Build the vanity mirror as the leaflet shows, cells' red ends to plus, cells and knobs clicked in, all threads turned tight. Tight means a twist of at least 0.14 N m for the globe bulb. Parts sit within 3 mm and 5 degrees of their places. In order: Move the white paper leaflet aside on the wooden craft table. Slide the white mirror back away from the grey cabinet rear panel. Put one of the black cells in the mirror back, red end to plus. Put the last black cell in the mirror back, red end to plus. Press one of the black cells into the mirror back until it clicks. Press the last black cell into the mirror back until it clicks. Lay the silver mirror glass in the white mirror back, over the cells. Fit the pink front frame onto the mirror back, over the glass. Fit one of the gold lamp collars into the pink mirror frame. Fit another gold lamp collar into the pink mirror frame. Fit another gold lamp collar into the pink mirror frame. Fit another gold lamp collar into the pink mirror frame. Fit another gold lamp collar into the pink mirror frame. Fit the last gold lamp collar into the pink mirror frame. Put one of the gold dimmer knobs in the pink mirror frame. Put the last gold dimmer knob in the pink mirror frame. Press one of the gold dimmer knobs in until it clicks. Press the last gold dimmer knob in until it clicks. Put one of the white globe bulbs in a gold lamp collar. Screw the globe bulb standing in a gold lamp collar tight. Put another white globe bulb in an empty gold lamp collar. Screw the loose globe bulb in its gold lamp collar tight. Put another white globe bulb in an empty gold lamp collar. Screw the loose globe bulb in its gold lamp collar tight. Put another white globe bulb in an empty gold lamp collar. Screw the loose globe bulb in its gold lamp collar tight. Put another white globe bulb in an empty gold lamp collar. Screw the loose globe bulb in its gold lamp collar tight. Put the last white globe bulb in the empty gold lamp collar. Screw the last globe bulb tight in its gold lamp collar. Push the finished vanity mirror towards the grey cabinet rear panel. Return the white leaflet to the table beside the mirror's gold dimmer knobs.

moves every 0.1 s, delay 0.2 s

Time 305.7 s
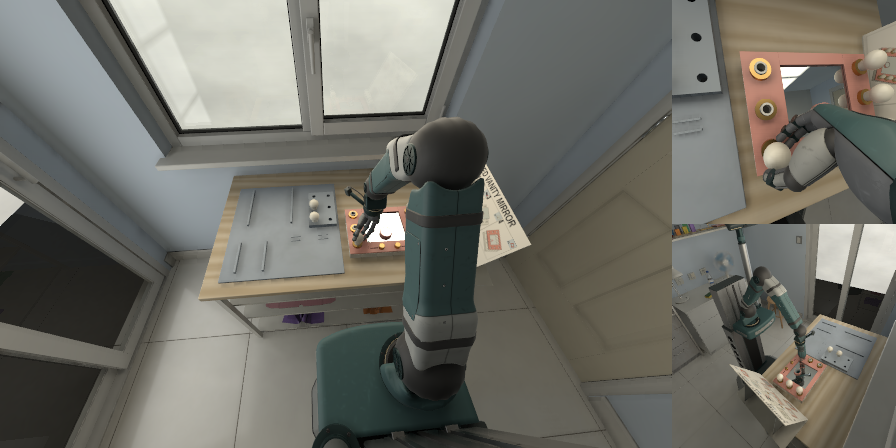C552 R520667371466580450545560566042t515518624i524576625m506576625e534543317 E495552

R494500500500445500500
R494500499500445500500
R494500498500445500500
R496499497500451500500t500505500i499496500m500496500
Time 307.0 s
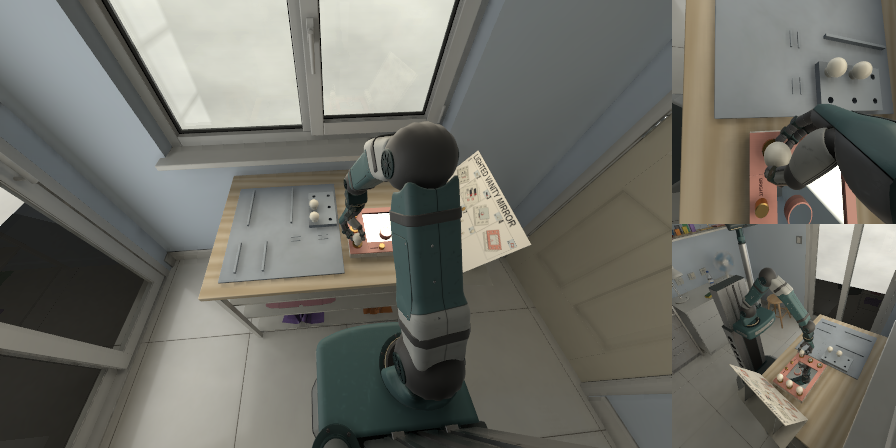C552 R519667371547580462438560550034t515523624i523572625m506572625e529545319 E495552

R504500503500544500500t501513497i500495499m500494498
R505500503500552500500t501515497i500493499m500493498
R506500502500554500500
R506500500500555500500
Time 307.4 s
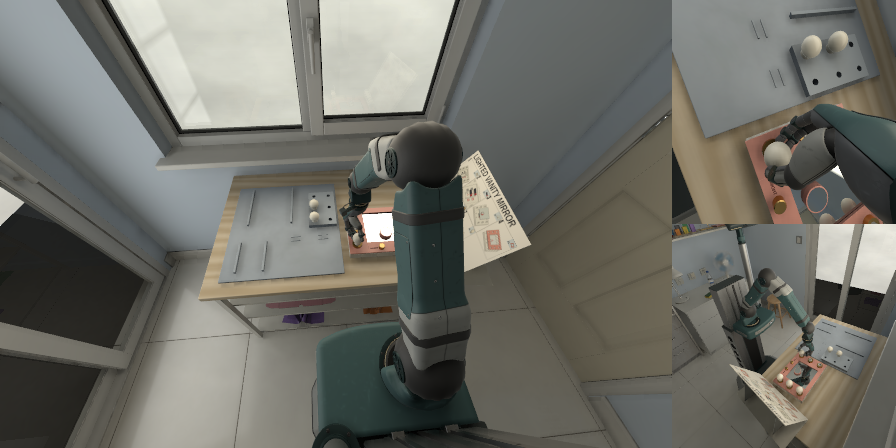C552 R519667371523580444470560574033t515523624i524571625m506572625e531545320 E495552

R506500499500555500500t502516497m500492498
R506500498500555500500t503517496i498493499
R505500497500555500500
R504500496499555500500
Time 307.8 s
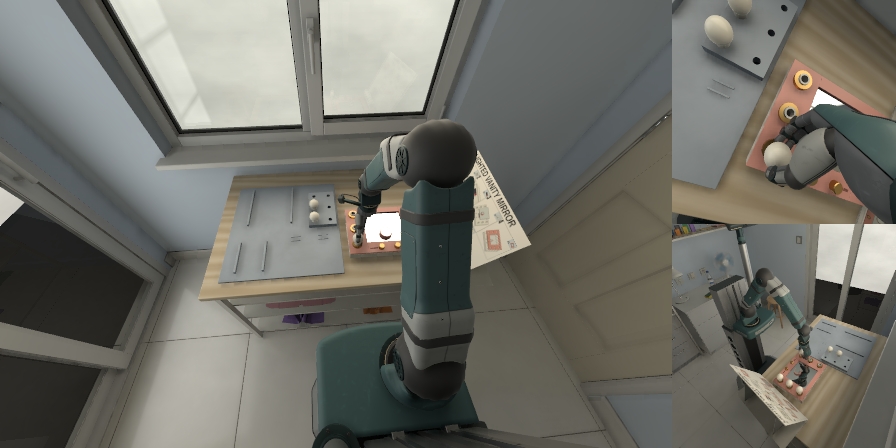C552 R520667371475580445533560573033t514523624i524571625m507571625e535543317 E495552

R503500495499555500500t503518495i499492498m499491497
R502500494500555500500
R501500494500555500500t503518496m500491497
R500500494499555500500
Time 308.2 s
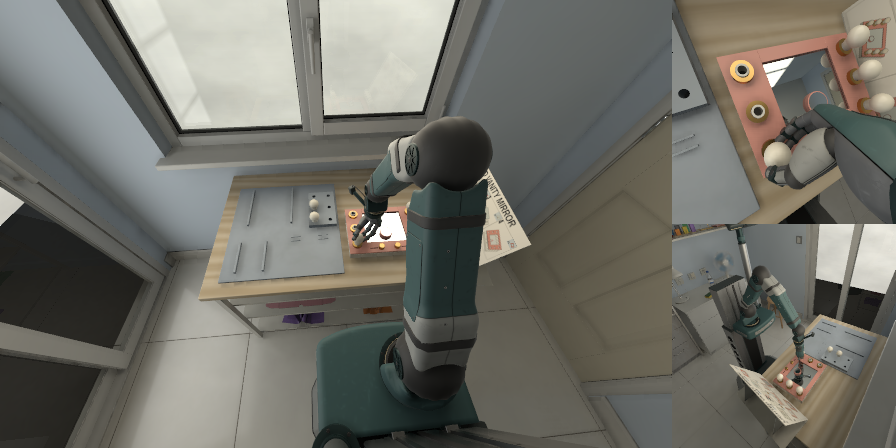C552 R520667371443580480575560527033t514523624i524571625m506571625e535540313 E495552

R499500494499555500500
R498500495500555500500
R497500495500555500500
R496500496499549500500
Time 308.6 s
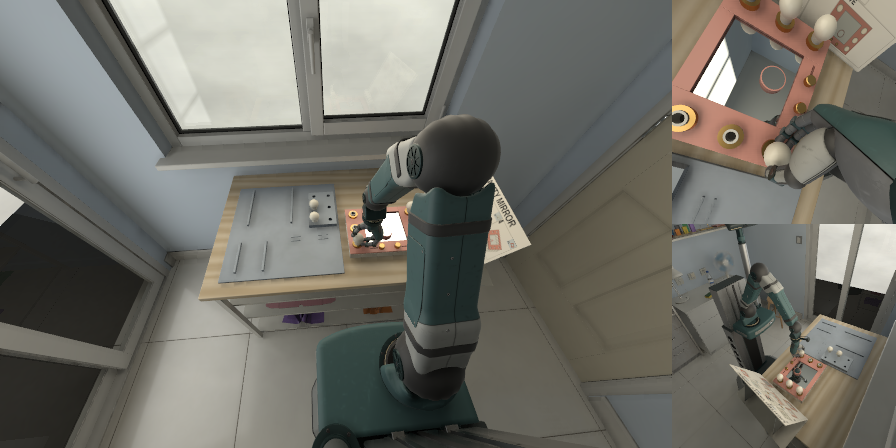C552 R520668370446580527572560465033t515523624i524571625m506571625e534538309 E495552

R497500498499539500500
R499500499500519500500t502509498i499496499m500495499
R501500501500493500500t499500500i500500501m499500500
R503500502500470500500t500498500i500502500m500502500
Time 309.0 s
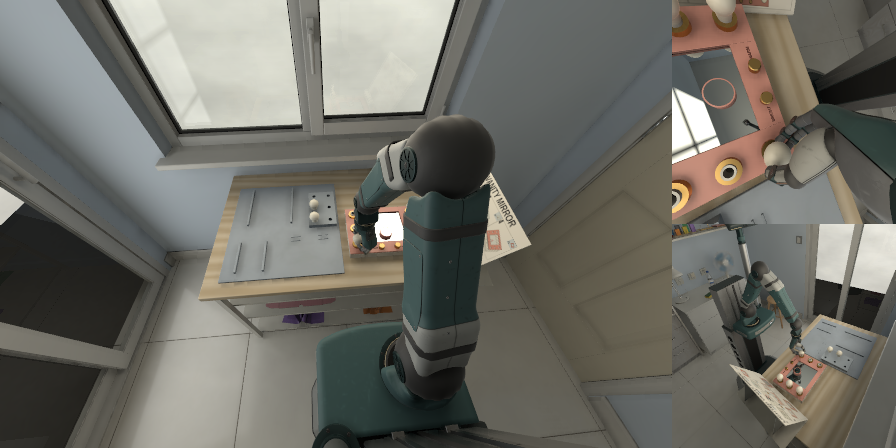C552 R520668370473580553536560429033t515523624i524571625m506571625e532538309 E495552

R505500504500454500500t500496500i500504500m500505500
R504500505500445500500
R503500506500442500500m500502500
R502500506500442500500t500498500
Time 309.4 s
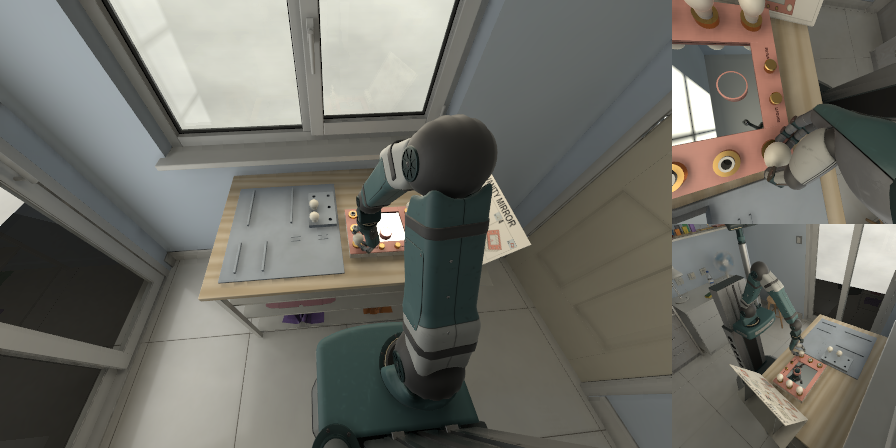C552 R521668370451580534565560453039t515520624i524574625m506575625e534538310 E495552

R500500506501442500500
R499500505501448500500t500506500i500495500m500495500
R499500504500459500500t500505500
R499500503500474500500t500505500i500495500m500495500
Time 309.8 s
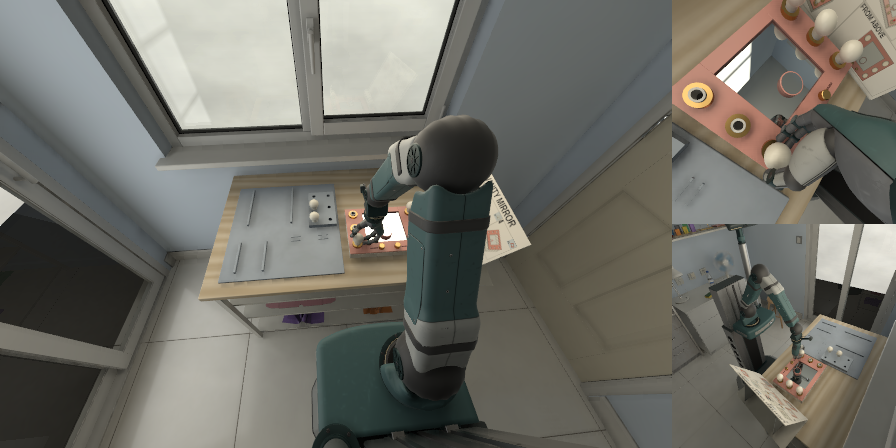C552 R520668371441580486578560518042t515518624i524576625m506576625e535540314 E495552

R500500501500489500500t500499500m501500500
Rt500507498i499497499m500498499
Rt500514497i499494499m500495498
Rt501517496i499493498m500493498
